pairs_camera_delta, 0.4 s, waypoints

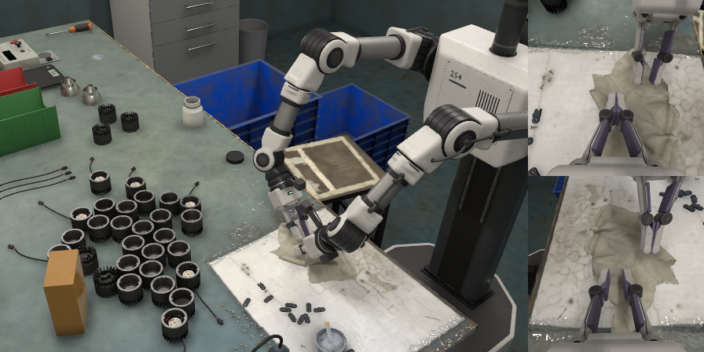R 102 150 1539, 41 91 -4, -79 34 -51, 20. L 92 186 1468, -42 27 86, 80 -34 50, 0. Camera 1060, 4 -80 -59

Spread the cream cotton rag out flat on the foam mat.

R: position x=+0 y=+3 z=+2 rotation rx=+0.4 ry=+0.0 rz=+0.0 grip=+1 | L: position x=-6 y=+21 z=-3 rotation rx=+0.0 ry=-0.5 rz=+0.1
